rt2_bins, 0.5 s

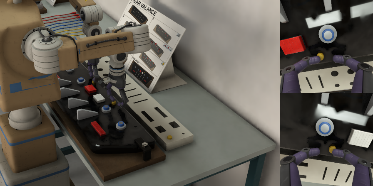R 349 -107 48, 0 2 -100, -17 99 2, 27, tips 0 -23 130, 0 21 130. L 349 115 47, -1 -2 -100, 17 99 -2, 27, tips 0 23 130, 0 -21 129. Base. Camera -352 -1444 1031, 44 73 -52, 87 -50 4

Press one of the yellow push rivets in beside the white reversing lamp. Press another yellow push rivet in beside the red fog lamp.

0 128 128 122 128 128 128 197 128 128 128 128 128 129 128 128 123 128 128 128 196 128 128 128 128 127 130 128 128 128
